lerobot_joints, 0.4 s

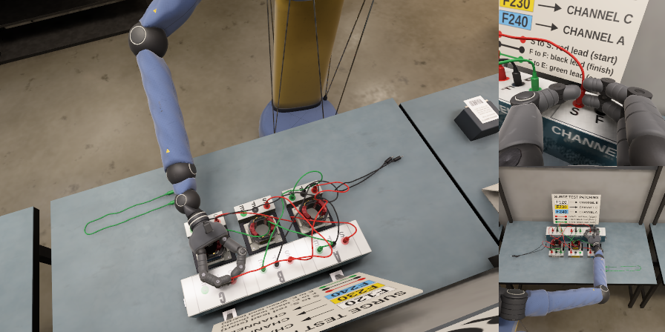R joints 41 52 -63 67 15 18 151, 1044 -497 123, 91 41 -6, 41 -90 13, 2, tips 0 -13 159, 15 11 159, -15 11 161. Torso joints 863. Base. Camera 1163 -426 992, -46 2 -89, 14 99 -5
{"j1.pos": 41.3, "j2.pos": 52.2, "j3.pos": -63.4, "j4.pos": 66.8, "j5.pos": 14.5, "j6.pos": 18.3, "j7.pos": 150.9, "grip.pos": 1, "thumb_x.pos": 0.0, "thumb_y.pos": -13.2, "thumb_z.pos": 159.1, "index_x.pos": 15.2, "index_y.pos": 10.7, "index_z.pos": 159.5, "middle_x.pos": -15.2, "middle_y.pos": 11.2, "middle_z.pos": 160.7, "t1.pos": 862.7, "forward.pos": 0.0, "left.pos": 0.0, "turn_left.pos": 0.0}

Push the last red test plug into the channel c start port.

{"j1.pos": 41.0, "j2.pos": 51.6, "j3.pos": -63.5, "j4.pos": 65.7, "j5.pos": 14.5, "j6.pos": 18.8, "j7.pos": 150.7, "grip.pos": 0, "thumb_x.pos": 0.0, "thumb_y.pos": 2.0, "thumb_z.pos": 149.7, "index_x.pos": 15.2, "index_y.pos": 0.3, "index_z.pos": 153.8, "middle_x.pos": -15.2, "middle_y.pos": -2.3, "middle_z.pos": 153.4, "t1.pos": 861.8, "forward.pos": 0.0, "left.pos": 0.0, "turn_left.pos": 0.0}
